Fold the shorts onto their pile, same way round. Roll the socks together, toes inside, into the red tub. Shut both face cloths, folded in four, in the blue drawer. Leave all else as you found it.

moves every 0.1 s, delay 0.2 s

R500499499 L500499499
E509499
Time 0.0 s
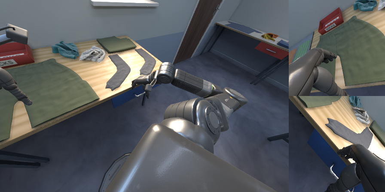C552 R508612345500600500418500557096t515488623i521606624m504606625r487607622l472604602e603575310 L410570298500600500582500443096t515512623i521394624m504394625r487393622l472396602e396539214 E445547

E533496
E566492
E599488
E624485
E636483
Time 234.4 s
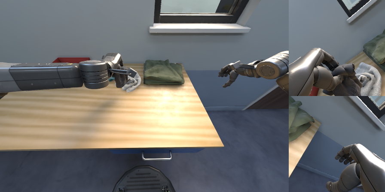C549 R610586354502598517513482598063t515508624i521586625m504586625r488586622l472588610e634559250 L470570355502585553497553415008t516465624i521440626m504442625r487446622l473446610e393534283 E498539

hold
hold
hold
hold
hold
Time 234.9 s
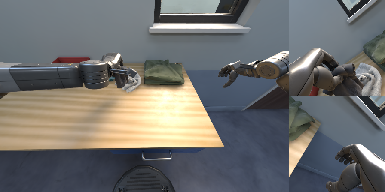C549 R610586354502598517513482598063t515508624i521586625m504586625r488586622l472588610e633559250 L470570355502585553497553416008t516465624i521440626m504442625r487446622l473446610e393534283 E498539

B500502500
B502509500
B504520500
L495499500499500499500 B505531500
B507541500
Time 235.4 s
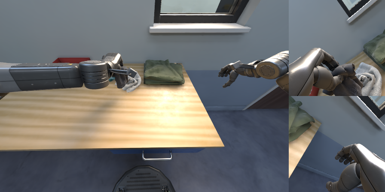C549 R610586355502598517514482598063t515508624i521586625m504586625r488586622l472588610e632559250 L470569355501584553497553416008t516465624i521440626m504442625r487446622l473446610e392534283 E498539

B509549500
B510555500
L501499499 B510560500
B511563500
B512566500
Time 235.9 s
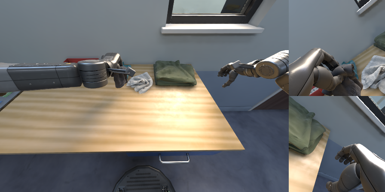C549 R609585355502598517513482598063t515508624i521586625m504586625r488586622l472588610e633559251 L469570355502585553497553415008t516465624i521440626m504442625r487446622l473446610e392534283 E498539

B511565500
B511564500
B511562500
B510555499
B509549500
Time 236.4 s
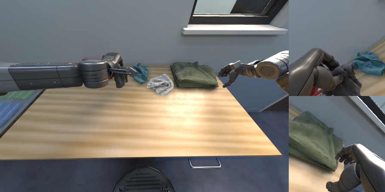C549 R610586354502598517513482598063t515508624i521586625m504586625r488586622l472588610e630559251 L470569355502585553497553415008t516465624i521440626m504442625r487446622l473446610e390533284 E498539

B507542500
B506532500
B504523500
B502513500
hold
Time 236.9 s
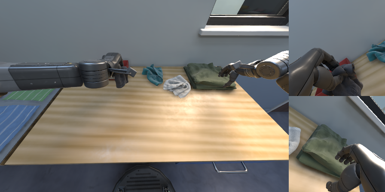C549 R610585354503598517513482598063t515508624i521586625m504586625r488586622l472588610e635559250 L470570355502585553497553415008t516465624i521440626m504442625r487446622l473446610e394533283 E498539

hold
hold
hold
hold
hold
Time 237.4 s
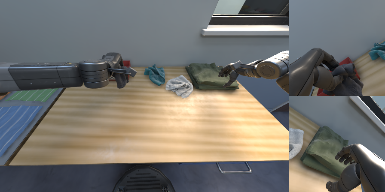C549 R610586354502598517514482598063t515508624i521586625m504586625r488586622l472588610e633559250 L470569355502585553497553415008t516465624i521440626m504442625r487446622l473446610e392533283 E498539

hold
hold
hold
hold
hold
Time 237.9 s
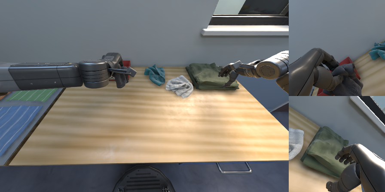C549 R610586354502598517513482598063t515508624i521586625m504586625r488586622l472588610e634559250 L470569355502585553497553415008t516465624i521440626m504442625r487446622l473446610e393533283 E498539

L498499501500501500500
L494499512500506500500
L490499525500512500500
L487499532500516500500
L488499533500517500500e490504492
L488499533500517499500e495499495
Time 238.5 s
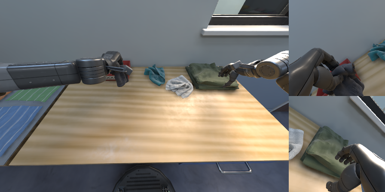C549 R610586354502598517513482598063t515508624i521586625m504586625r488586622l472588610e633559250 L468570360506585552490552415008t516465624i521440626m504442625r487446622l473446610e390535282 E498539

L488498533501517499500e501493499
L489499530501516500500e506490503
L490499529500516500500i500517494e513479506
Re500497500 L493500521499513499500t501475490e519472506
R499498499 L494496515501509499500e520472504
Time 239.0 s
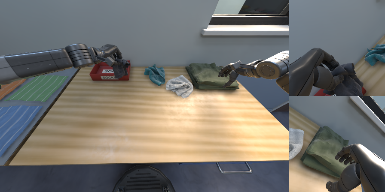C549 R610585354502598517513482598063t515508624i521586625m504586625r488586622l472588610e634559250 L463570378522586547463552423008t517465624i521440626m504443625r487447622l473446610e391531280 E498539

L495497512502504500500i498516494e512491505
L495495513502503500500m500508497r501502499l500501500e500518507
L495498510500504500500e493536508
L493500509500505500500i499517494e495537509
L494499510501507500500m501508497e500533509
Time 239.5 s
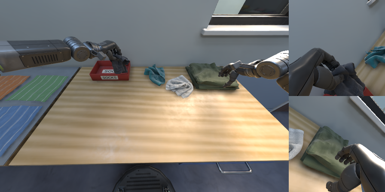C549 R610586355502598517513482598063t515508624i521586625m504586625r488586622l472588610e633558250 L461569387528585545454553428008t518465624i521440626m504443625r487447622l473447610e394532284 E498539

L494498518501510500500r500502500
L492498524501513500500t500474489
L493501518500510500500i498517493r500503500l500501500
hold
L499497499r500502499
